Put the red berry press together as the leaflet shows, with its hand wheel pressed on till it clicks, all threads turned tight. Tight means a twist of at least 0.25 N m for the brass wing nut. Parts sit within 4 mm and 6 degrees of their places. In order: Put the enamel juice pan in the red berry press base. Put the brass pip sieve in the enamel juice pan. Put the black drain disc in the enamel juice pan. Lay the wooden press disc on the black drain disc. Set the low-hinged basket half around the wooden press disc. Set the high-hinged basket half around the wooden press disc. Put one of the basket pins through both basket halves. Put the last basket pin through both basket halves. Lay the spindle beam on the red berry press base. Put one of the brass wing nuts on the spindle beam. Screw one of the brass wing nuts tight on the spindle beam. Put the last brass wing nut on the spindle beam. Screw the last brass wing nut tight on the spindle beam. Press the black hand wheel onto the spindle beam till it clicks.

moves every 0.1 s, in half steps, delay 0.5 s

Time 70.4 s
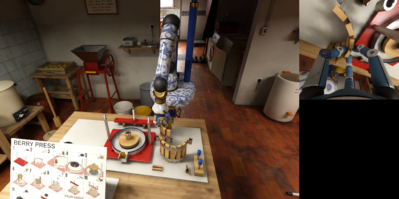C531 R510653442500600500402500518017t500485648i514508647m485509647e527526489

Rt500536473i471476469m528477471
Rt500534475i469477467m531478468
hold
hold
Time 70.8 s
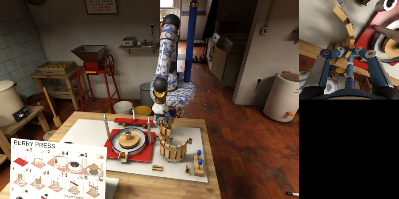C531 R510653442500600500402500518005t500487647i505507644m494507643e527526488

R492472506
R480444514
R460430528i469477466
R438428540
R424436546
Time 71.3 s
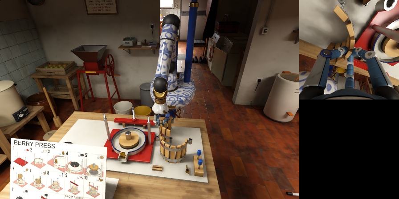C531 R509653442500600500402500518004t500488646i504508643m494508643e527526488

R414444550
R406454542
R400460528500498500500
R398466500
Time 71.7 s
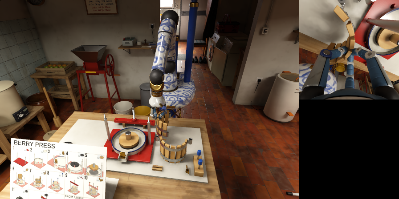C531 R504643446500600500402500518004t500488646i504508643m495508643e526522496

R400470472
R404476448500500500500
R410482436
R414496430
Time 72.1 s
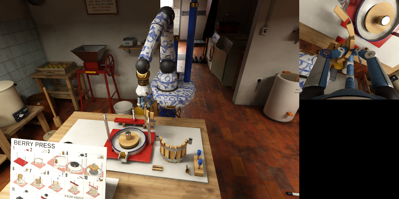C531 R485631455500600499402500518004t500488646i504508643m495508643e522518508

R418510430
R428532436498498500500
R440550446
R462558466
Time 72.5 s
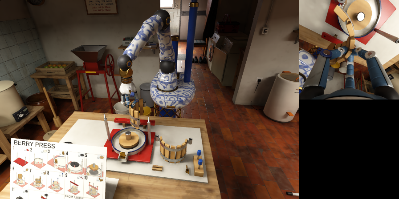C531 R465626448501600500401501517004t500488646i504508643m495508643e515522501

R486554486
R500532498
R502512500
hold
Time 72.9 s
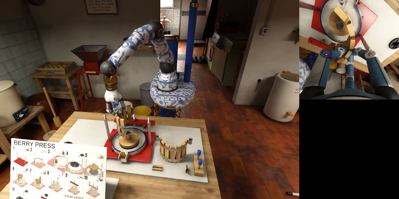C531 R448630435502600500401502516004t500488646i504508643m495508643e504532486

hold
hold
hold
R500500502
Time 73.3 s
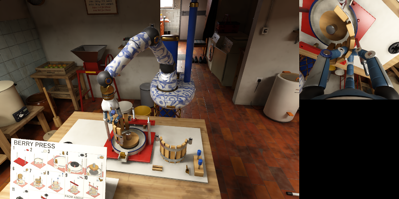C531 R445639431501600499401501516004t500488646i504508643m495508643e499539480

R502504502500500498500
R502508500
R502510500500500498500
R502510500
R502510502
R504510500
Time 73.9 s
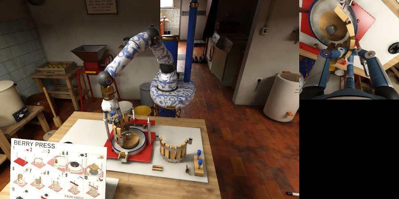C531 R445639431501600499401501516004t500488646i504508643m495508643e499539480

R504510500
R504510500
R504510500
R504510500
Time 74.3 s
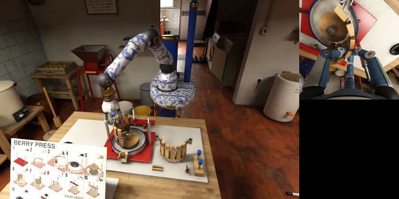C531 R445641431502600499401502516004t500488646i504508643m495508643e499540479

R504508500
R502508500
R502510500
R502510500
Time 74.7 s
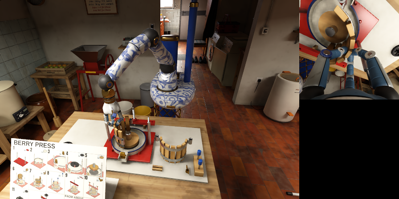C531 R446644431502600499401502516004t500488646i504508643m495508643e498541478

R502510500
R500508500
R500498500
hold
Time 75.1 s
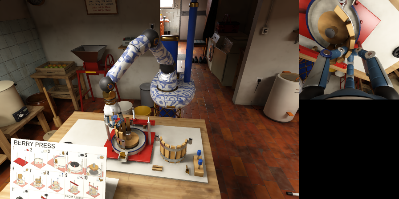C531 R447646431502600499401502516004t500488646i504508643m495508643e498542478

hold
hold
hold
hold
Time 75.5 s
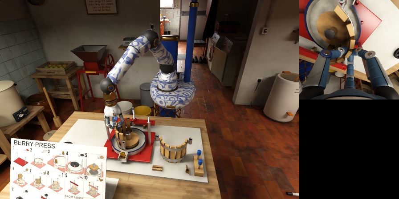C531 R447648431502600499401502516004t500488646i504508643m495508643e498542477

R500500500t500531478i471479471m528480472
Rt500515492i485489489m514490490
Rt500499500i500500501m500500501
Rt500499500i501500500m499500500
Rt500499500i501501500m499501500
Rt500499499i501501499m499501499
Rt500498499i502501499m498501499
Rt500498499m499500499
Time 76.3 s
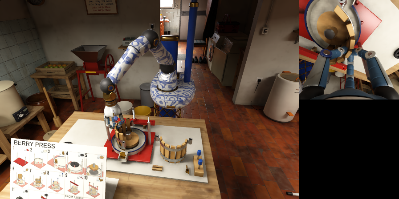C531 R447648431502600499401502516005t500487646i505508644m494508643e498542477

hold
Rt500499500i503500501m498500501
Rt500499500i505500502m495500502
Rt500499501i506500503m494500503
Ri506500502
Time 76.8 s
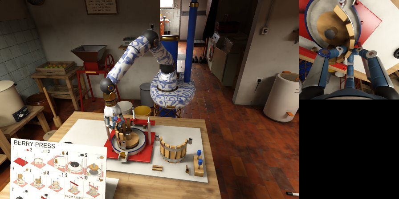C531 R447648431502600499401502516011t500484646i507509644m492509643e498542477

hold
Rm498500501
R500498500t500499500
R502478500t500495500i505503501m494503501
R504448498500498500500
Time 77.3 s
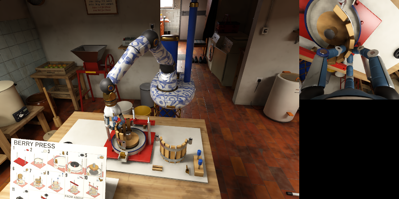C531 R447648431502600499401502516016t500482646i512510645m488509645e498542477

R528438484500490500500t500496500i504502500
R560446462500478500500m498501500
R586462446500466500500
R596478440500462502500i501500500
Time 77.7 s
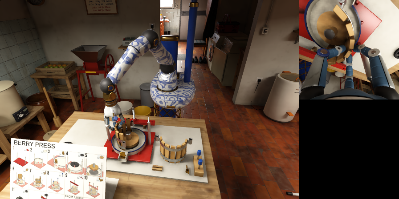C531 R447648431502600499401502516020t500481647i516510646m485509646e498542477

R598490440500460502500
R600496442500458500500
R602498446500456500500
R604502452500456500500
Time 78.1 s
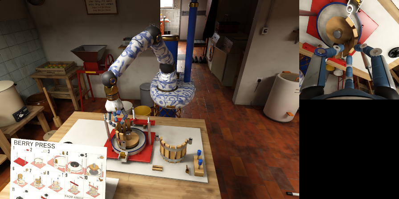C531 R453637428502600499400502509031t500476647i520512647m480512647e503538480

R606504454500458500500
R606508458500458500500
R604514462500460500500
R600520466500464500500
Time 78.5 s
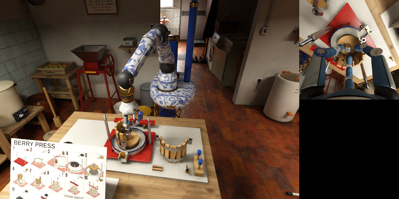C531 R474634415501600499402501479031t500476647i521512646m480512647e512536478

R574530474498474500500
R544542484498484500500
R518534494
hold
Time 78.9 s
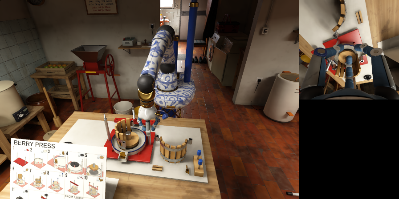C531 R496635405501600500413501450031t500476647i521512646m480512647e519537475

R500502500
hold
hold
R498514500
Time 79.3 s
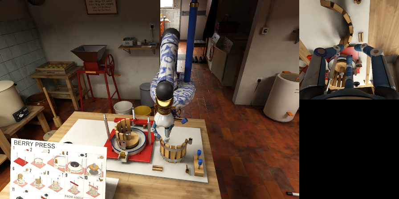C531 R512641400500600500425500433031t500476647i521512646m480512647e525541471

R496536500
R496548500
R498544500
R500526502
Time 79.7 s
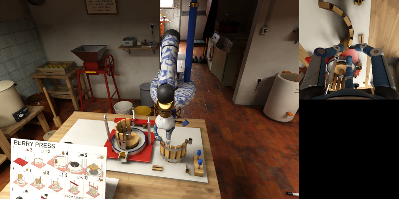C531 R512643399500600500426500433031t500476647i521512646m480512647e525542470

R500510502
hold
hold
Rt500504500i497498500m504498500
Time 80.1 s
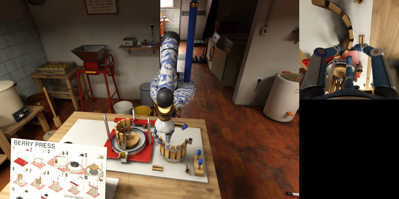C531 R512649399500600500426500433031t500476647i521512646m480512647e524544468

Rt500506500i496498500m505497500
Ri496498500
Rt500506500i496498500m505497500
Rt500506500i496498500m505497500
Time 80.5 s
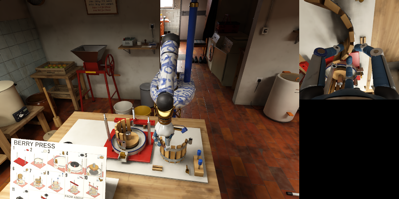C531 R512653399500600500426500433031t500476647i521512646m480512647e524546466

Rt500505500i496497500m505497500
Rt500506500i496497500m505497500
Rt500500499i496497500m501499499
Rt500504498i496498498m505497497
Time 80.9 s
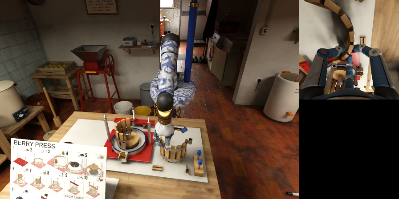C531 R512653399500600500426500433022t500482647i517510647m484510647e524546466

Rt500518489i480488486m521487485
Rt500530480i468481471m534479470
Rt500535473i465478464m536477463
Rt500535473i471478469m528476468
Ri474477472m527475469
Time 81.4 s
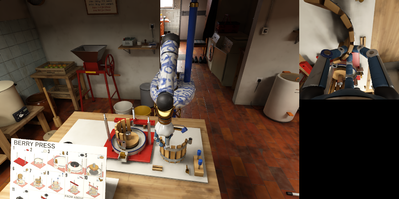C531 R512653399500600500426500433013t500486648i513508647m488508648e524546467

Rt500533475i475476472
Rm526474469
hold
R500492504500498500500
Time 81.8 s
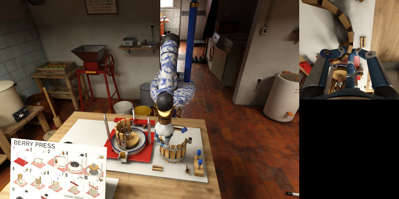C531 R512653399500600500426500433003t500488646i504508642m497507643e524546466

R504470514500494500500t500534474i476475473m525474469
R508450530500486500500
R512438556500472500500
R510434576502460500500i471479469m530477466
R500432586502452500500
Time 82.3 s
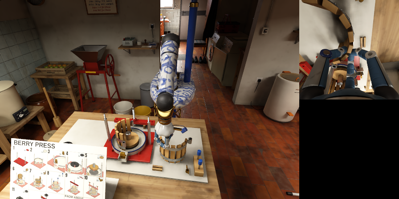C531 R512653399500600500426500433003t500488646i504507642m498507643e524546466

R486432584502446498500
R466434576504440498500i471478469
R448436566504434500500
R430444552502430500500
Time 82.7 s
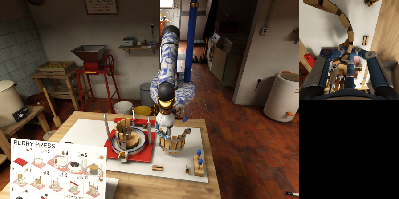C531 R513643408500600499436499423003t500488646i504507642m498507643e525538474

R416456534502430500500
R408474508504430500500
R406492482504430500500
R416512452502432500500
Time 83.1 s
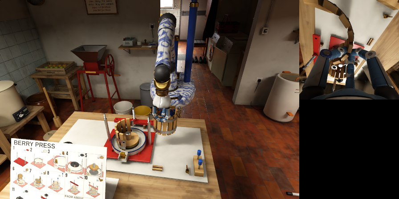C531 R509629425500600500472500404003t500488646i504508642m498507643e522525491

R434530434500438500500
R454550436500448500500
R468562448500458500500
R482562472500476500500
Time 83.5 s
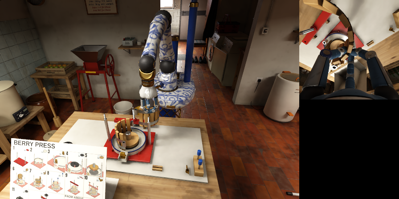C531 R492621430500600501523501403003t500488646i504508642m498507643e517522499

R494550490
R500528500
hold
hold
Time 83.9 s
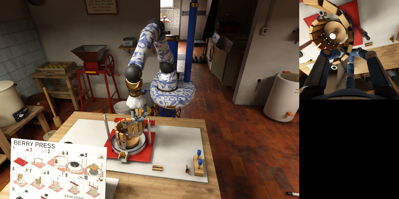C531 R479629418501600502561501421003t500488646i504508642m498508643e506531487

hold
R500500500
R500504500502502500500
R500508500506502498500
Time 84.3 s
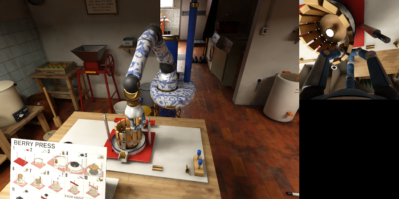C531 R477638415501600502566501425003t500488646i504508642m498507643e502537481

R500510500506502498500
R500510500506502500500
R498510500
R498510500
R496510500
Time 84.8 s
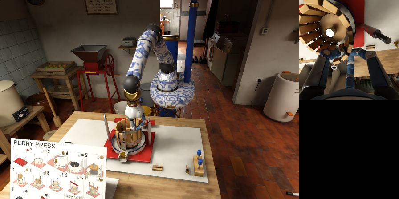C531 R477638415501600502566501424003t500488646i504508642m498507643e502537481

R496508500
R498508500
R498508502
R498510502
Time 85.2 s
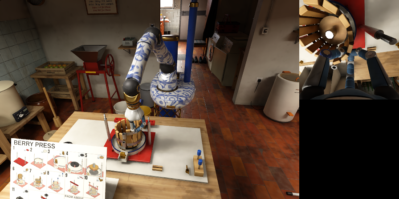C531 R477641415501600506565504424003t500488646i504508642m498507643e502539478

R496510502
R496510500
R498510500
R500510500
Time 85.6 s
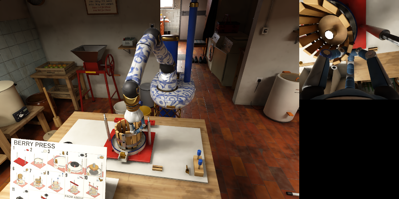C531 R476643415501600506565504424003t500488646i504508642m498508643e501540477

R500510502
R500506502
R500498500
hold
